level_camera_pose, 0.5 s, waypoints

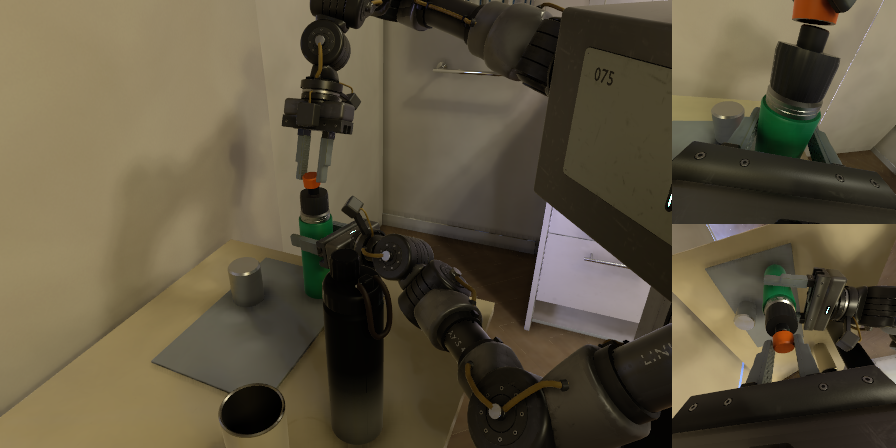R -55 332 783, -16 92 -34, 89 -1 -45, 28. L -64 452 793, -73 14 68, 68 1 73, 60. Base. Camera 580, -2 48 88, 100 4 0
R486583446484592466589499455028 L484613448427514568568501573060 B500500500

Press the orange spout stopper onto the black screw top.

R486585446483592465589499455000 L484613448427513568568501573050
